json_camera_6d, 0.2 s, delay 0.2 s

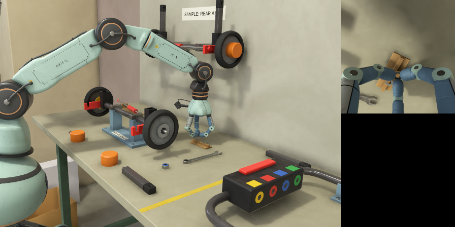R 108 88 1218, -2 97 25, 81 -14 57, 10, tips 0 -14 133, 11 6 133, -11 6 133. Base. Camera 422, 2 -97 -25
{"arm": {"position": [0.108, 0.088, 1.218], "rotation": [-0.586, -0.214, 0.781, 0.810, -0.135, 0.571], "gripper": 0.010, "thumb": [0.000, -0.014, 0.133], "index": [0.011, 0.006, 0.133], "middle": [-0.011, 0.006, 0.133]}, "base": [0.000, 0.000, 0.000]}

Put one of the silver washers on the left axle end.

{"arm": {"position": [0.079, 0.080, 1.206], "rotation": [-0.742, -0.061, 0.667, 0.668, -0.148, 0.729], "gripper": 0.000, "thumb": [0.000, -0.010, 0.131], "index": [0.006, 0.003, 0.129], "middle": [-0.005, 0.003, 0.129]}, "base": [0.000, 0.000, 0.000]}
